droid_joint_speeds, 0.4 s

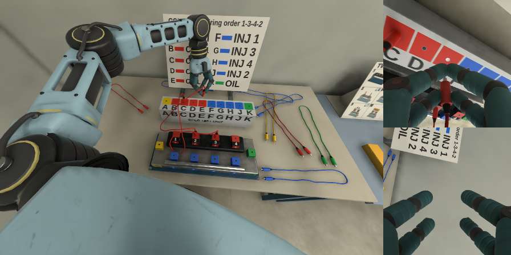R joints 72 97 -56 115 145 -35 -51, 510 -290 1238, 70 69 -21, 8 21 97, 30, tips 19 -23 131, 19 23 131, -19 23 131, -19 -23 131. L joints 98 35 -101 70 114 -88 173, 541 174 996, -17 -21 -96, 76 -65 0, 0, tips 19 5 130, 19 -6 130, -19 -13 131, -19 11 130. Torso joints 706. Base. Head 25 58. Camera 116 28 1391, 48 22 -85, 42 -91 0

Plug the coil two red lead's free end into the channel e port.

[0.00, 0.00, 0.00, 0.00, 0.00, 0.00, 0.00, 0.73, 0.000, 0.000, 0.000, 0.000, 0.000, 0.000, 0.000, 0.000, 0.000, 0.000, 0.000, 0.000, -0.08, -0.02, 0.02, -0.04, -0.03, 0.04, -0.25, 1.00, 0.000, 0.000, 0.000, 0.000, 0.000, 0.000, 0.000, 0.000, 0.000, 0.000, 0.000, 0.000, 0.000, 0.000, 0.000, 0.000, 0.00, 0.00]
